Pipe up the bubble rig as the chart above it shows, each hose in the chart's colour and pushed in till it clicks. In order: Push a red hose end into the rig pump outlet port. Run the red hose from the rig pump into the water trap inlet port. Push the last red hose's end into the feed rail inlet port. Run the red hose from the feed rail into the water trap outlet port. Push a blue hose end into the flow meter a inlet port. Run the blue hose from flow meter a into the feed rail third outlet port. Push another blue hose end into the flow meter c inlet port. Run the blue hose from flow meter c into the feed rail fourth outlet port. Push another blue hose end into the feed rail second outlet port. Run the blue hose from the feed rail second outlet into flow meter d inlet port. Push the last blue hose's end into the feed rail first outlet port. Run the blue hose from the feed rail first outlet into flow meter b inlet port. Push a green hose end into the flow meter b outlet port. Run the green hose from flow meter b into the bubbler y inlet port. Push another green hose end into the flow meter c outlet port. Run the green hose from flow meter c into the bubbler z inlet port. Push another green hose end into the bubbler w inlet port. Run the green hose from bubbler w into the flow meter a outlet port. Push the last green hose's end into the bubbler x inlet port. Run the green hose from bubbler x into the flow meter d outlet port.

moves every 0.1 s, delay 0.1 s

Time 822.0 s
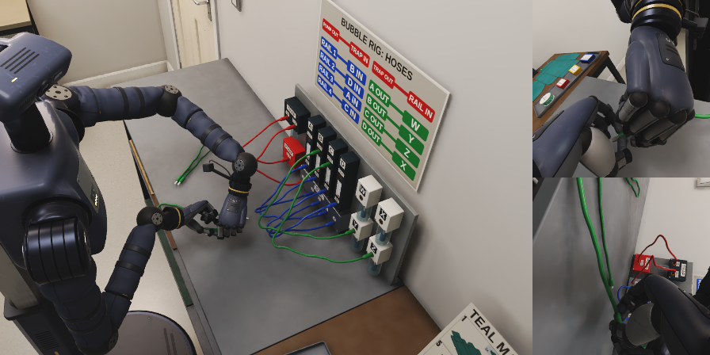C545 R466772465578561486518500598009t516529624i516561625m507545564r490541558l478540553e405759373 L472775462484599502518500598000t519465606i519445608m507455563r490457556l478458551e429706532

Rm500500503r500500503l501499504
Rm500500502r500500502
Rm500500502r499500502l500500503
Rr499500502
Rm499500502l500500501
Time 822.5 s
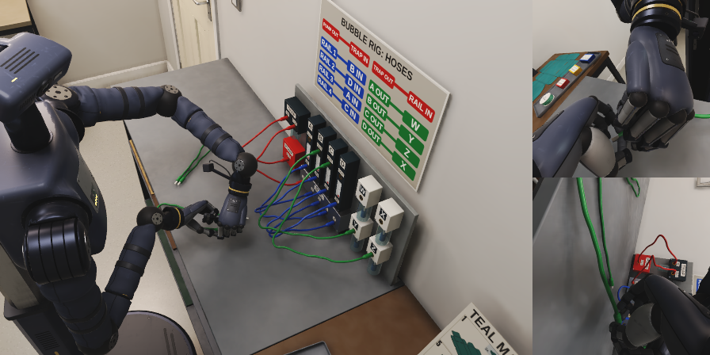C545 R466772465578561486518500598011t515528624i515565625m507543570r490541564l479539559e405759373 L472775462484599503518500598000t519465606i519445608m507455563r490457556l478458551e429706532

R499499500m499500502r500499501l500500501
R496494500m500500502
R491487500m500500502r500499501
R486484496
R482484493m500501502
R484487492
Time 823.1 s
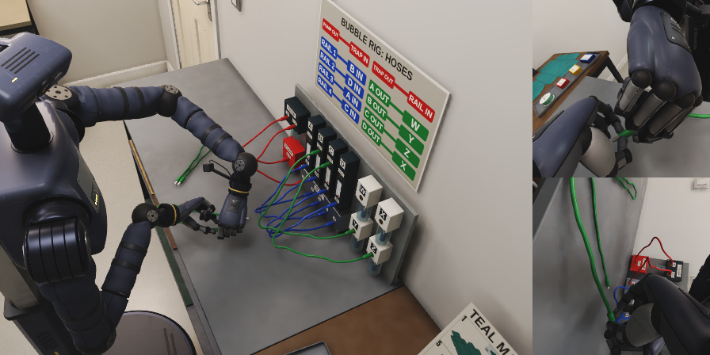C545 R462767463578562486518500598011t515528624i515565625m506543573r490540566l478539559e401758373 L472775462484599502518500598000t519465606i519445608m507455563r490457556l478458551e429706532

R490492494
R495497497
R499499499
hold
hold
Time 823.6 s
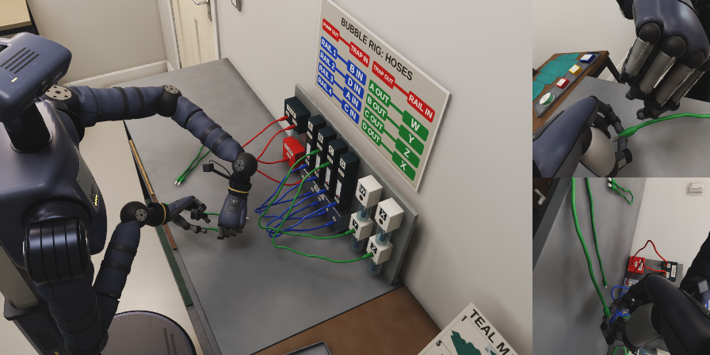C545 R458764461578562486518500598011t515528624i515565625m506543574r490540566l478539559e399758372 L472775462484599503518500598000t519465606i519445608m507455563r490457556l478458551e429706532

R503502502500500501500
R507505504
R512508507501500502500
R515511508501500503500
R514512506
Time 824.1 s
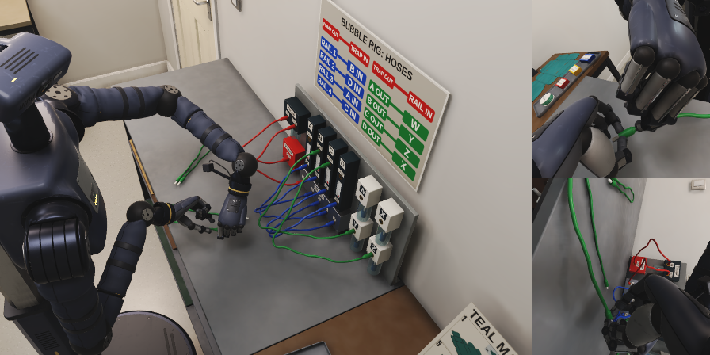C545 R463767464576564486518500598011t515528624i515565625m506543574r490540566l478539559e402758374 L472775462484599503518500598000t519465606i519445608m507455563r490457556l478458551e429706532

R511512502
R507510499
R503506499
R501503500
hold
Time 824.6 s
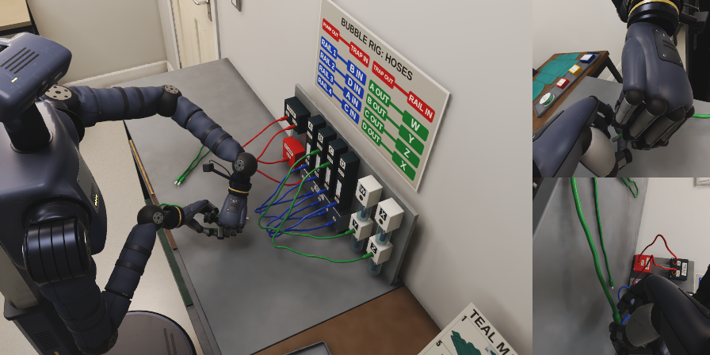C545 R466772464575564487518500598011t515528624i515565625m506543574r490540566l478539559e404759374 L472775462484599503518500598000t519465606i519445608m507455563r490457556l478458551e429706532

hold
hold
Rt500504500i500496500
R500499500
Rt500504500i500496500
Rt500504500i500496500
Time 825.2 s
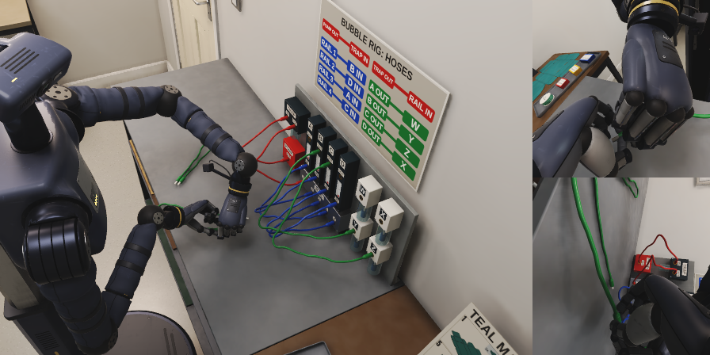C545 R466772465575564487518500598006t515532624i516562625m506544574r490540566l478539559e404759374 L472775462484599503518500598000t519465606i519445608m507455563r490457556l478458551e429706532

Ri500496500
Rt500499500i500496500
Ri500496500
Ri500495500
Rt500504499i500497499
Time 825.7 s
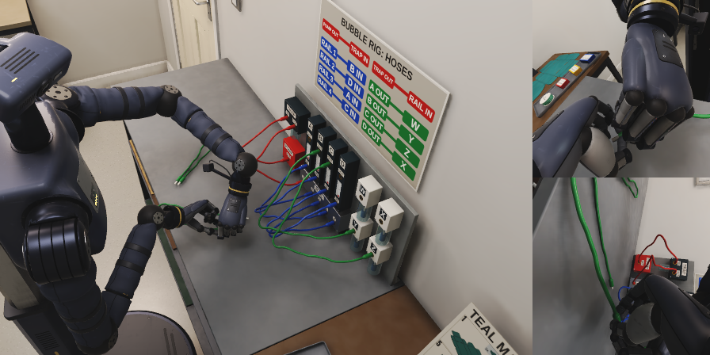C545 R466772465575564487518500598004t515532624i516557626m506544574r490540566l478539559e404759374 L472775462484599502518500598000t519465606i519445608m507455563r490457556l478458551e429706532

R500500499t501509498i501494497m500500497r500501498l501500498
Rt501512497i502491496r500500497
Rm500500497l501500497
Rm500500497r500500497
Ri501490496m500500497r500500497l501501497
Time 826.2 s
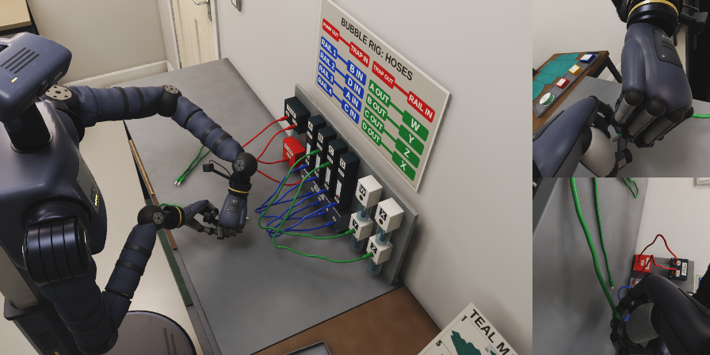C545 R466772464576564487518500598001t515534624i517556625m506544571r490540563l479539557e404759374 L472775462484599503518500598000t519465606i519445608m507455563r490457556l478458551e429706532

Rm500500497r500500497
Rm500500497r500501497l500500498
Rm500500497r500501497l500500498
hold
Rm500500497r500501498l500501498
hold
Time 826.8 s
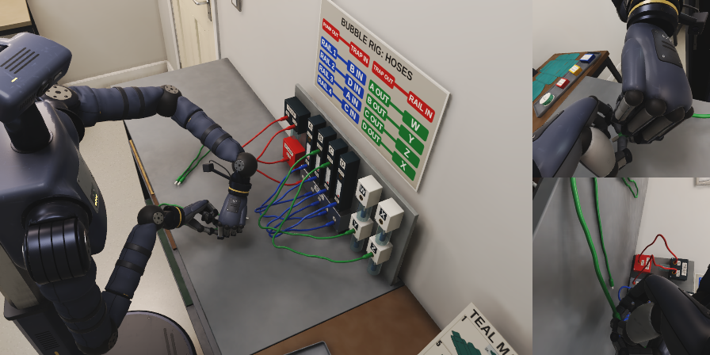C545 R466772464575564487518500598001t515534624i516556625m507544566r490541558l479540553e404759374 L472775462484599502518500598000t519465606i519445608m507455563r490457556l478458551e429706532

hold
Rt502516494i503484493m500501499r500501499l500501500
Rt503525489i505476488
Rt503526489i505475488r500501499
Rl500500499
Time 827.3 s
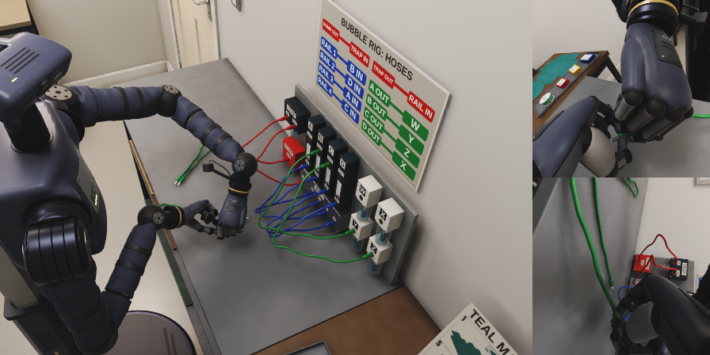C545 R466772464576564487518500598000t515536624i516556625m507545563r490542557l478541552e404759374 L472775462484599503518500598000t519465606i519445608m507455563r490457556l478458551e429706532

hold
Ri505475487
Lt501489495i502511493
Lt501496498i501504498
Lt500501500i500499500
Lt500502500i500498500
Lt500503501i499497500
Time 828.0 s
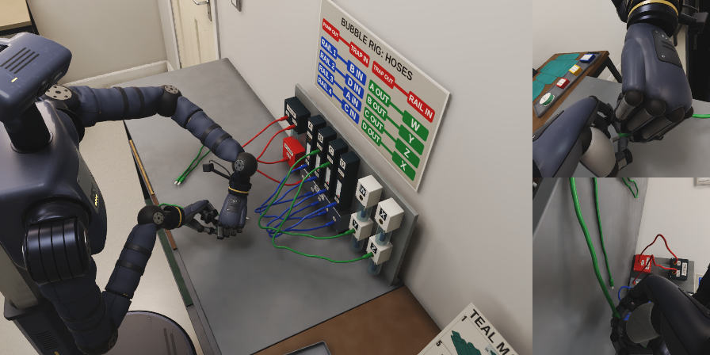C545 R466772464575564487518500598000t515536624i516555625m507545563r490543556l478541551e404759373 L472775462484599502518500598001t519466607i519444608m507455563r490457556l478458551e429706532

Lt500504501i499497500
Lt499507501i498491499m500501505r500500502l501501504
Lt499503499i499493499m500501506r500502506l501501503
Lm500500506r500501505l501502505
Lm500500506r500500502l500500503
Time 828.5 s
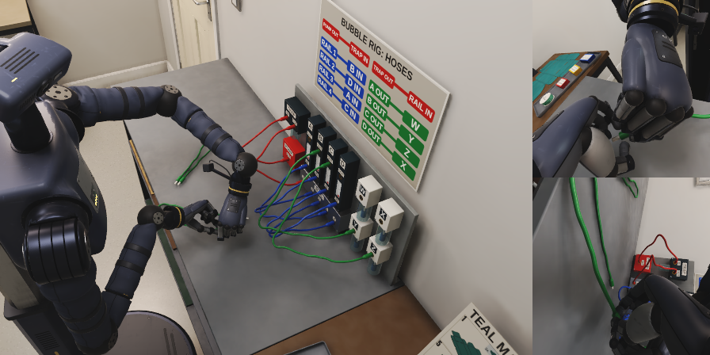C545 R466772464575564487518500598000t515536624i516555625m507545563r490543556l478541551e404759373 L472775462484599503518500598012t518473607i517435608m507456567r490458559l478459553e429706532

Lm500500505r500500502l500500503
Lm500501504r500500502
L500499500l500500502
L502494500r500500502
L504487500l501500501
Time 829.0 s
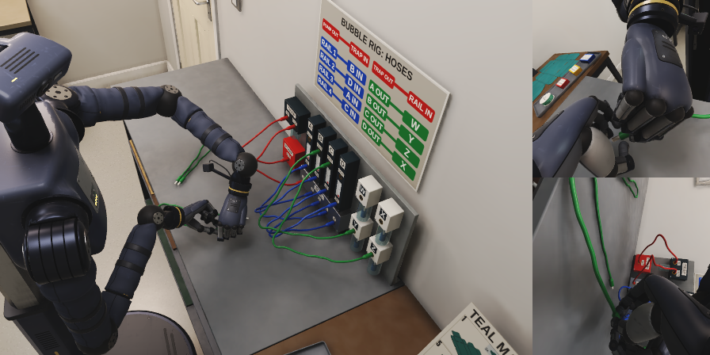C545 R466772464575564487518500598000t515536624i516555625m507545563r490543556l478541551e404759374 L472775462484599503518500598011t518472606i517434607m507457574r490458564l478460558e429706532

L506479502
L508475507r500501501l501501501
L508483518
L506494529e494492510
R501501496500500501500 L504500536500501500500
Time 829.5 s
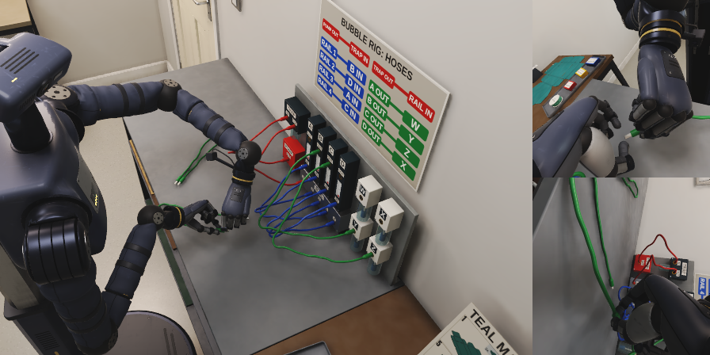C545 R466772464575564487518500598000t515536624i516555625m507545563r490543556l478541551e404759373 L475766467485599502518500598011t518472606i517434607m507457574r490459566l479461559e428701535

R503503490 L504501536
R505505482500501502500 L504502533
R506507477500502502500 L503502530
R506508475501502502500e504499478 L502501523
R505507478501502502500e511498476 L502500515
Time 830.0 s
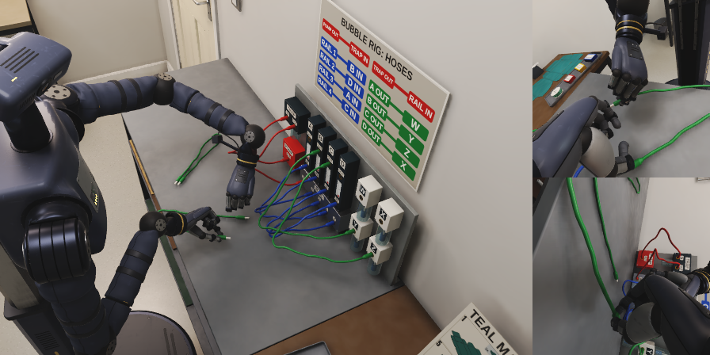C545 R468774458574566486519500598000t515536624i516555625m507545563r490543556l478541551e404758368 L477767484485599502519501598011t518472606i517434607m507457574r490459566l479461560e424700539

R505505483500501502500e514498480 L501500507
R504503489e511498487
R502502494500501501500e506499493
L500500500
hold
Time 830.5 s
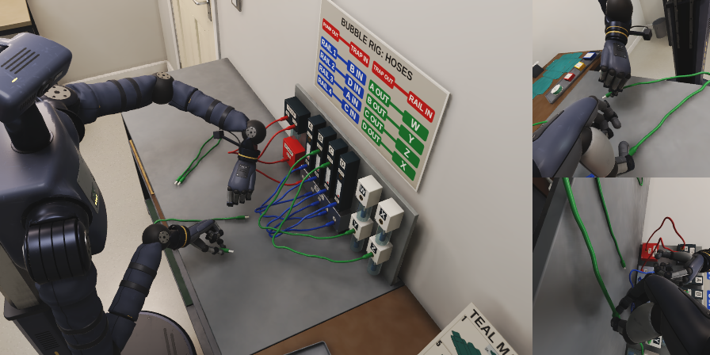C545 R470776450571568485521500598000t515536624i516555625m507545563r490543556l478541551e410757359 L477767488485599503519500598011t518472606i517434607m507457574r490459566l479461560e423700540

hold
L503503500500498499500t500499500
L507507500500496498500t499500500i500501500
L511510500500493496500
L514513501499490495500
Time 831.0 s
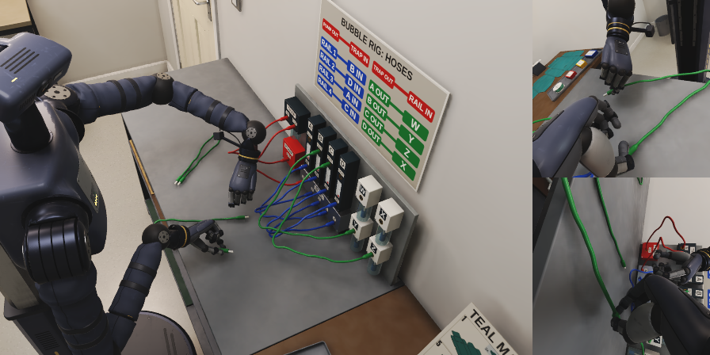C545 R470776450571568484521500598000t515536624i516555625m507545563r490543556l478541551e410757359 L479768488486599502516500599011t518471606i517434607m507457574r490459566l479461560e423701540

L516515502499488494500e497505501
L517517501500488493500
L516514500500489493500
L513512500500491495500
L509508500500493497500
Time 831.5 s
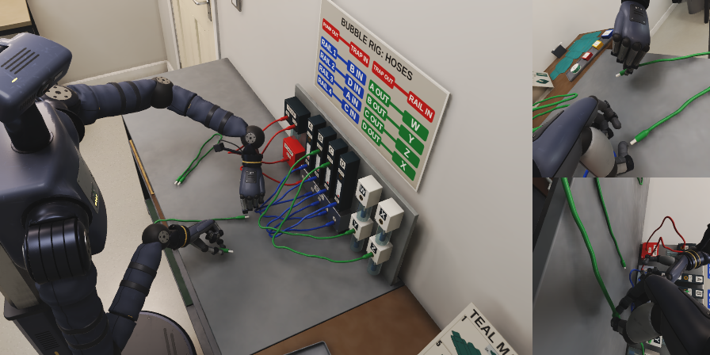C545 R470776450571568484521500598000t515536624i516555625m507545563r490543556l478541551e410758359 L488776489497600500494500600011t517472606i517435607m507457574r490459566l479461560e422705539

L506505500500496498500
L503502500500498498500
Rt503526489i505476488m500500499
hold
hold
